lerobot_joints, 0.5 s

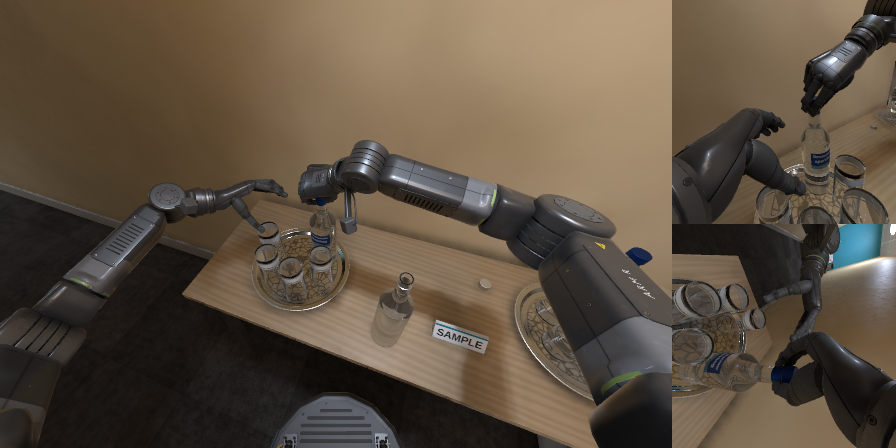R joints 76 22 -78 93 54 -53 -18, 552 40 272, 55 -8 -83, 14 99 0, 19, tips 15 29 124, 25 62 125, 8 64 125, -10 43 56, -22 41 51. L joints 41 44 -38 81 115 -49 -32, 541 167 241, -2 -69 -72, -75 48 -44, 92, tips 15 7 124, 22 -100 125, 4 -101 126, -12 -100 121, -27 -99 105. Torso joints 349. Base. Head 0 47. Camera 78 2 700, 67 0 -74, 0 -100 0
{"right_j1.pos": 75.7, "right_j2.pos": 21.7, "right_j3.pos": -78.3, "right_j4.pos": 93.0, "right_j5.pos": 54.4, "right_j6.pos": -52.8, "right_j7.pos": -17.7, "right_grip.pos": 20, "right_thumb_x.pos": 15.2, "right_thumb_y.pos": 29.0, "right_thumb_z.pos": 124.4, "right_index_x.pos": 24.7, "right_index_y.pos": 62.3, "right_index_z.pos": 124.7, "right_middle_x.pos": 7.5, "right_middle_y.pos": 64.1, "right_middle_z.pos": 125.3, "right_ring_x.pos": -10.0, "right_ring_y.pos": 43.1, "right_ring_z.pos": 55.7, "right_little_x.pos": -21.8, "right_little_y.pos": 41.5, "right_little_z.pos": 50.8, "left_j1.pos": 40.7, "left_j2.pos": 43.9, "left_j3.pos": -37.8, "left_j4.pos": 80.6, "left_j5.pos": 115.3, "left_j6.pos": -48.9, "left_j7.pos": -32.0, "left_grip.pos": 96, "left_thumb_x.pos": 15.1, "left_thumb_y.pos": 7.1, "left_thumb_z.pos": 124.2, "left_index_x.pos": 21.5, "left_index_y.pos": -100.0, "left_index_z.pos": 125.5, "left_middle_x.pos": 4.3, "left_middle_y.pos": -100.7, "left_middle_z.pos": 125.5, "left_ring_x.pos": -12.4, "left_ring_y.pos": -100.4, "left_ring_z.pos": 121.3, "left_little_x.pos": -27.2, "left_little_y.pos": -98.8, "left_little_z.pos": 105.2, "t1.pos": 348.9, "forward.pos": 0.0, "left.pos": 0.0, "turn_left.pos": 0.0, "pan.pos": -0.1, "tilt.pos": 47.0}

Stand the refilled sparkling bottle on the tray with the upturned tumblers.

{"right_j1.pos": 75.6, "right_j2.pos": 21.5, "right_j3.pos": -78.3, "right_j4.pos": 92.7, "right_j5.pos": 54.4, "right_j6.pos": -52.7, "right_j7.pos": -17.9, "right_grip.pos": 25, "right_thumb_x.pos": 15.1, "right_thumb_y.pos": 27.1, "right_thumb_z.pos": 124.5, "right_index_x.pos": 24.7, "right_index_y.pos": 65.3, "right_index_z.pos": 125.2, "right_middle_x.pos": 7.3, "right_middle_y.pos": 67.0, "right_middle_z.pos": 125.5, "right_ring_x.pos": -10.3, "right_ring_y.pos": 42.5, "right_ring_z.pos": 55.7, "right_little_x.pos": -21.4, "right_little_y.pos": 41.5, "right_little_z.pos": 50.7, "left_j1.pos": 40.7, "left_j2.pos": 43.8, "left_j3.pos": -37.8, "left_j4.pos": 80.5, "left_j5.pos": 115.4, "left_j6.pos": -49.0, "left_j7.pos": -32.1, "left_grip.pos": 97, "left_thumb_x.pos": 15.0, "left_thumb_y.pos": 7.1, "left_thumb_z.pos": 124.2, "left_index_x.pos": 21.4, "left_index_y.pos": -99.1, "left_index_z.pos": 125.5, "left_middle_x.pos": 4.4, "left_middle_y.pos": -101.3, "left_middle_z.pos": 125.5, "left_ring_x.pos": -11.9, "left_ring_y.pos": -99.6, "left_ring_z.pos": 121.1, "left_little_x.pos": -27.5, "left_little_y.pos": -100.3, "left_little_z.pos": 104.4, "t1.pos": 349.0, "forward.pos": -0.1, "left.pos": 0.1, "turn_left.pos": 0.0, "pan.pos": 0.0, "tilt.pos": 47.0}
